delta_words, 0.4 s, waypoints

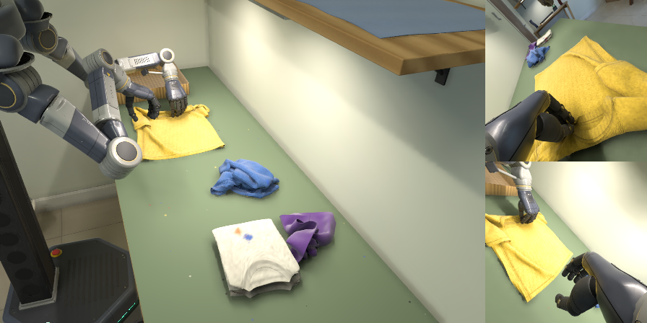R -324 599 1156, 0 100 0, 80 0 60, 36, tips 15 21 124, 21 72 125, 4 72 125, -12 72 122, -27 74 110. L -283 765 1498, 0 100 0, -42 0 91, 0, tips 15 -38 125, 23 -51 126, 4 -51 127, -13 -47 122, -27 -49 109. Base. Camera 1563, 1 56 83, 100 -1 0

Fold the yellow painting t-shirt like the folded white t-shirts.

R right 1 down 1 open 1t500500500i500501500m500500500r500500500l500500500 L up 4 away 2 tipaway 0t503473489i497514494m501510495r500500500l500500500 B500500500
